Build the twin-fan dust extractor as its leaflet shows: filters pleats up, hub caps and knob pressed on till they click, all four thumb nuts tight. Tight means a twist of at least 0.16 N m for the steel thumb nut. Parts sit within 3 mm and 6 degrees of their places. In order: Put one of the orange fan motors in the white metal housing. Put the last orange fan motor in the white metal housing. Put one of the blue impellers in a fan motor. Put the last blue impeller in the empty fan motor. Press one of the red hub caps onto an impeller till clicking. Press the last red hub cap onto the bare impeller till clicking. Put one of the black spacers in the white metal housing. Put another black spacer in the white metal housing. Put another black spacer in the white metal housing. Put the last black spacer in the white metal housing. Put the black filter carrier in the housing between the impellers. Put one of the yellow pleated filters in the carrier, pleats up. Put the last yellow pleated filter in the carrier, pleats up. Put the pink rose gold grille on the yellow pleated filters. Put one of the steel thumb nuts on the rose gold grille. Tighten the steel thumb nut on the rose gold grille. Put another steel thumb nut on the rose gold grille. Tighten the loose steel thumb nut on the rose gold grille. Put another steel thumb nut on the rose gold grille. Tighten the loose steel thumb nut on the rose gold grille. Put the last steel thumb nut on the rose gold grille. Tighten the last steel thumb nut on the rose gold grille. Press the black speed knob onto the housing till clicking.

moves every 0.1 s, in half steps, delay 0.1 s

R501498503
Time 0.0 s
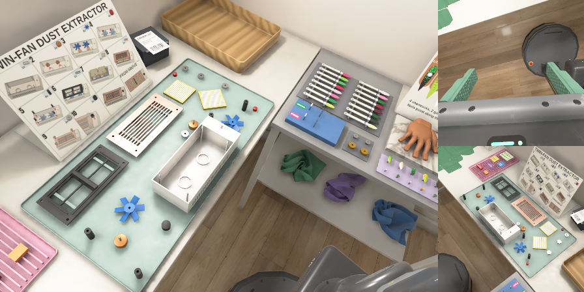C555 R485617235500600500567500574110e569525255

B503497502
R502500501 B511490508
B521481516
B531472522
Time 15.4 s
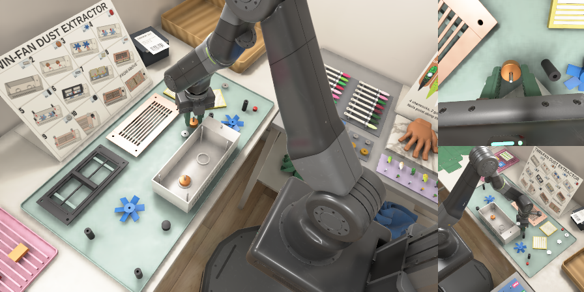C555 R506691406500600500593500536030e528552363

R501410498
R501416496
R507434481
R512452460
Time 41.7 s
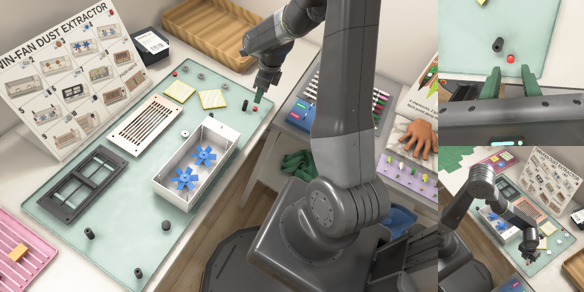C555 R560682430500600500538500593031e561547377

hold
R501518498
R501538498
R501550498
R501552498
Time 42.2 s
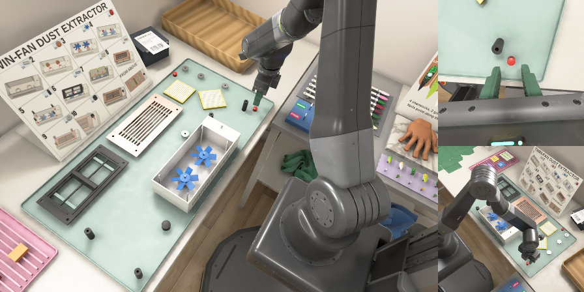C555 R560686430500600500538500593031e560549380

R501542498
R501528498
R501514496
hold
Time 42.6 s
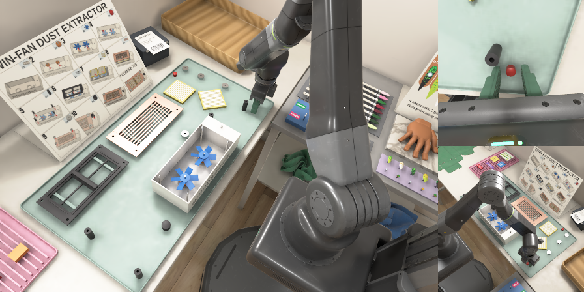C555 R560696430500600499538500593031e558555386

R501498498
R501498498500500500468
hold
hold
hold
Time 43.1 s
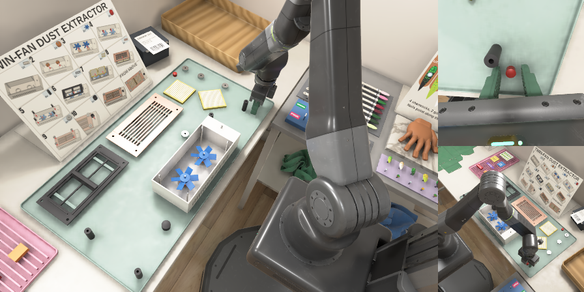C555 R560696429500600500538500593031e557556386

hold
hold
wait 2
R501478498
R501456498
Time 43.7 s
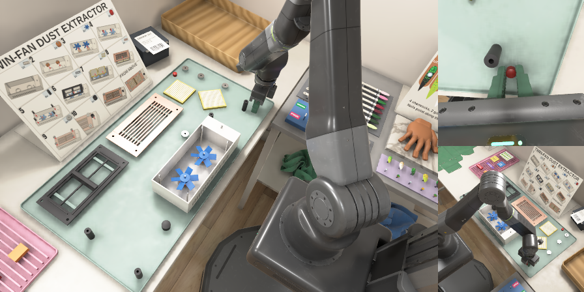C555 R560696429500600499538501593015e557556386

R499434497
R496426492
R485434478
R472450460
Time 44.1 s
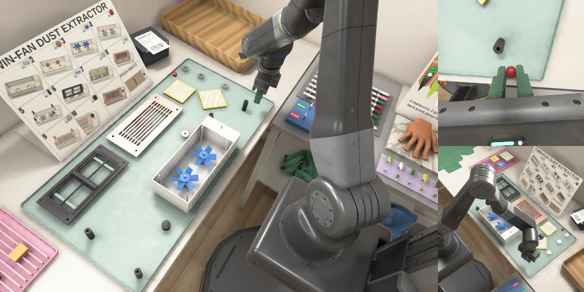C555 R559682429500600500538500593015e560548378

R456464440
R442470424
R438472418
R438474416
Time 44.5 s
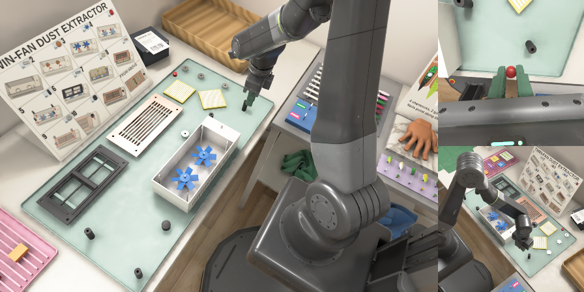C555 R548674415500600500538500593015e557540365

R437478416
R437484416
R437492416
R435496415
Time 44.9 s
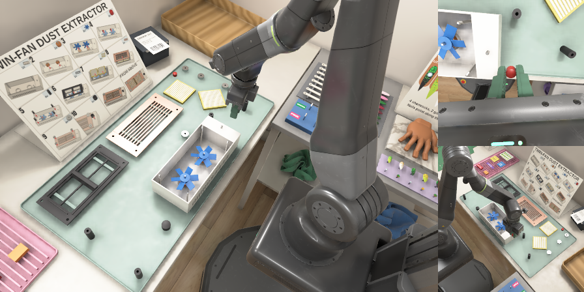C555 R534670397500600500538500593015e553534352

R436498418
R438500423
R448506433
R458510445
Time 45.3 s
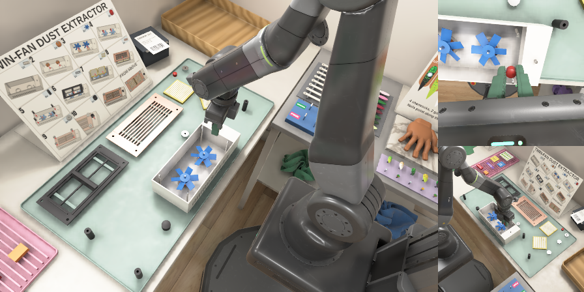C555 R521670380500600500538500593015e547532341

R470510460
R480506474
R490502486
hold
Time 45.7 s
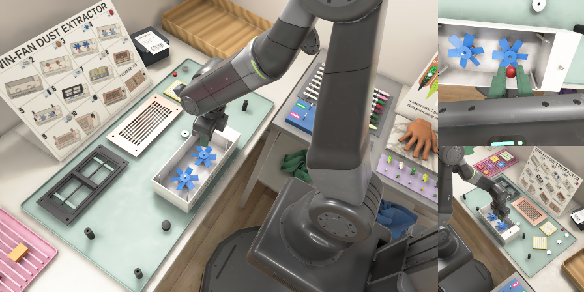C555 R515672372500600500538500593015e543533337

hold
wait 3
R502500501
hold
R502500501
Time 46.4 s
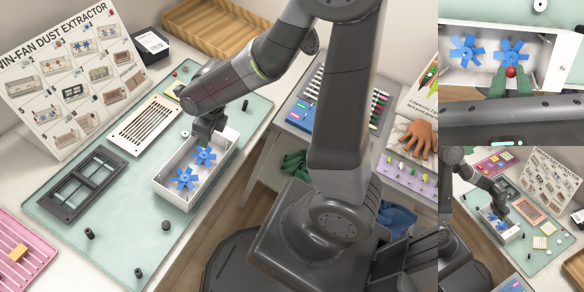C555 R515672372500600500538500593015e543533337

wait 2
R503518499
R503536499
R501550498
R501552498
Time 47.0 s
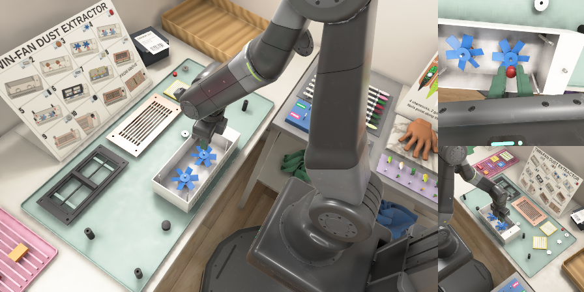C555 R515676373500600500538500593015e539535339

R503542499
R502526501
R500512500
hold
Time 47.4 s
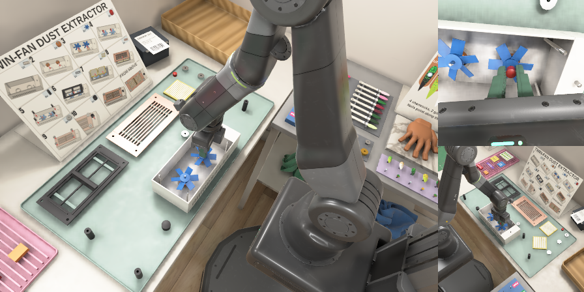C555 R515685373500600500538500593015e532540344

hold
R503498499
R503500499
R503504499
R501508498
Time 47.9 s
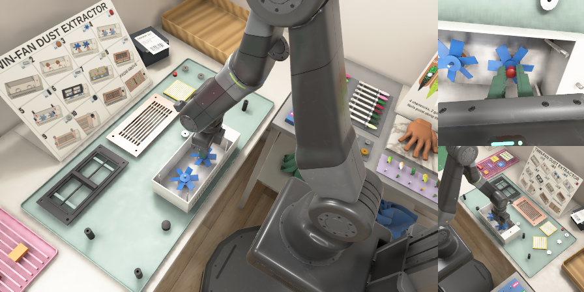C555 R515686372500600500538500593015e531541344

R500508500
R500508500
R500510500
R500514500
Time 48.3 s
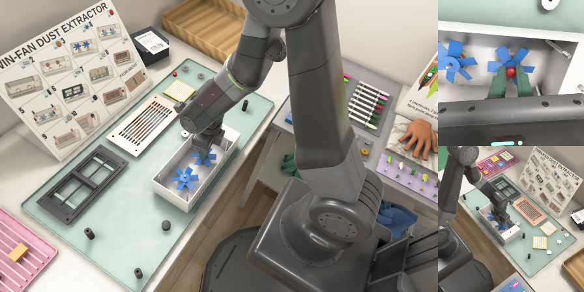C555 R515687372500600500538500593015e530542345

hold
hold
R503504499
R503498499
R501494498
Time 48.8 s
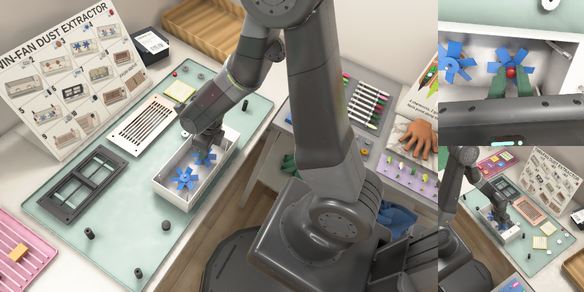C555 R515688372500600500537500593015e530542345

R501492498
hold
hold
hold
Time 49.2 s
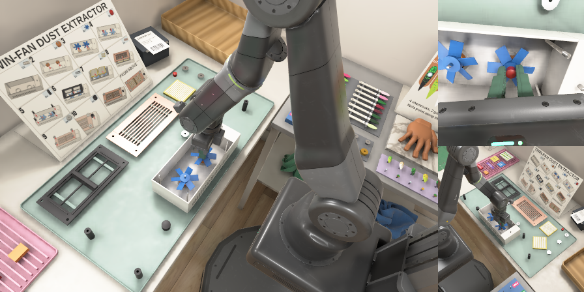C555 R515687372500600500538500593015e530541344

R502500501
R502502501500500500511
hold
hold
R501498498
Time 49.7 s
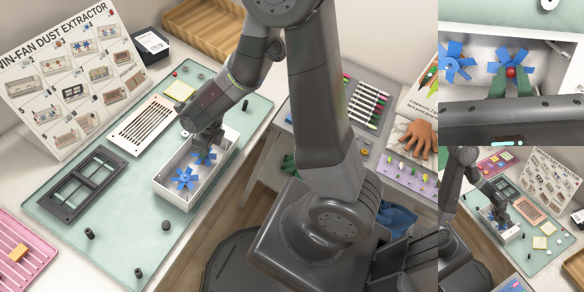C555 R515687373500600500538500593024e530542345

hold
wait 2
R503480499
R503456499
R503434499
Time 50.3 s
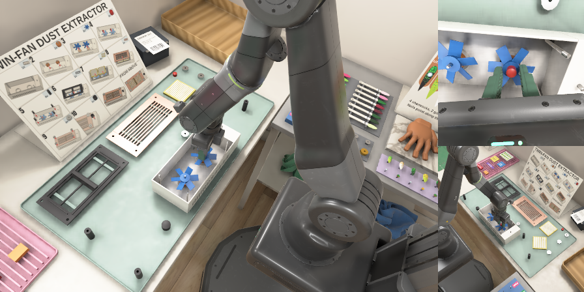C555 R515686373500600500538500593026e531540344

R499424504500500500506
R493432521
R487452542
R480478567500502500500
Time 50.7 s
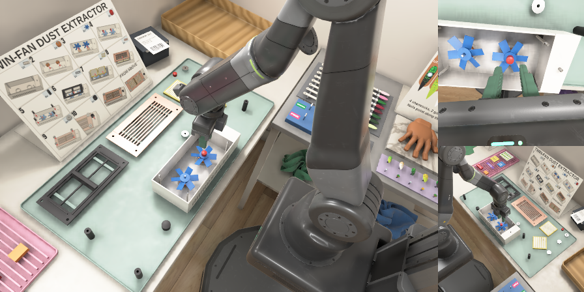C555 R514671374500600500538500593026e543533337

R474498586500504500500
R470510597500504500500
R468512601500504500500
R468512601502504501500
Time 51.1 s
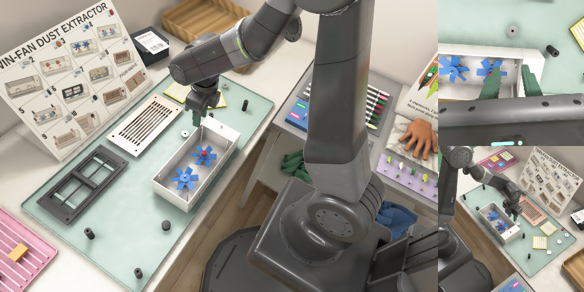C555 R509669392500600499540501592032e541537346

R468514601502504501500
R469516599502504501500
R471518600502506501500
R471518600
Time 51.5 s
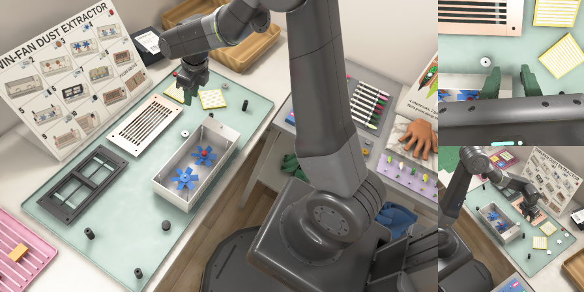C555 R502672415500600499542501591032e534546360

R469518599500504500500
R467518599500506500500
R469518599502506501500
R470516596
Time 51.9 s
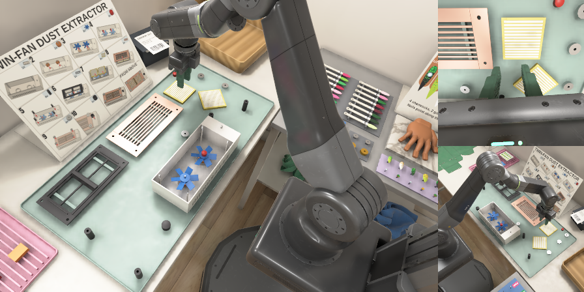C555 R495677437500600499546501589032e529559374

R472516592502504501500
R476514580
R479512565502502501500
R484506545502502501500
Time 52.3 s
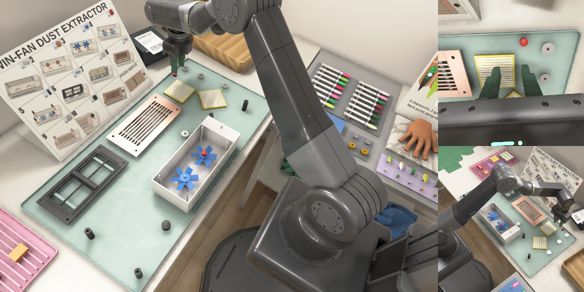C555 R489680457500600499548501587032e525575386

R489504530
R497500516
hold
R501498498
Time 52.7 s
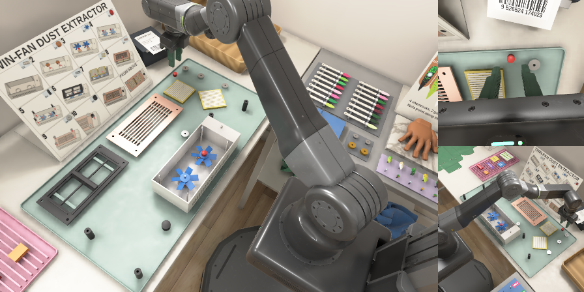C555 R486682465500600500549500587032e524583390

hold
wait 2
R499498496
R499496496
hold
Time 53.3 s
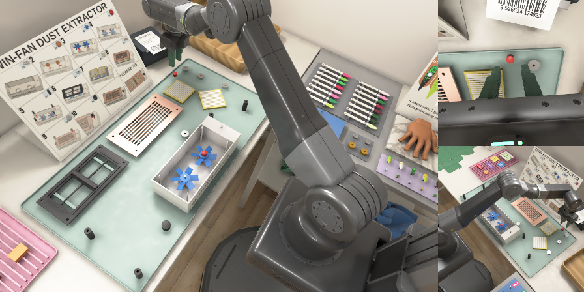C555 R486682465500600500549500587032e524583390

hold
hold
R501518496
R501538496
R501552498
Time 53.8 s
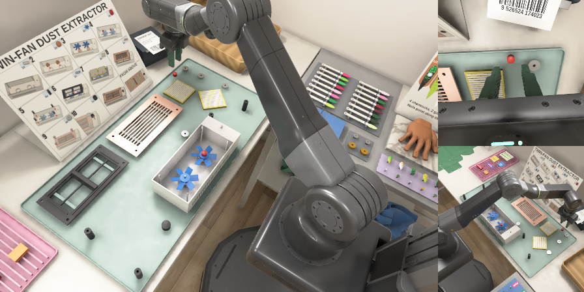C555 R486683465500600500549500587032e523584390

R501550498
R501542496
R501528498
R501512498
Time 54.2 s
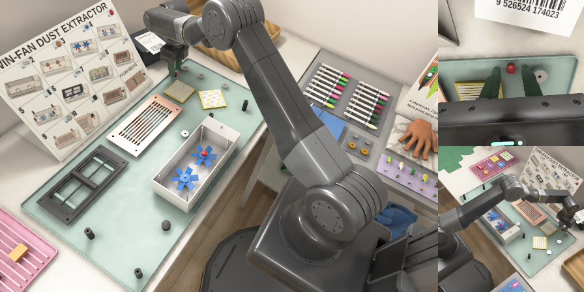C555 R486694465500600500549500587032e522590392

R501502498
hold
R501498498500500500468
hold
hold
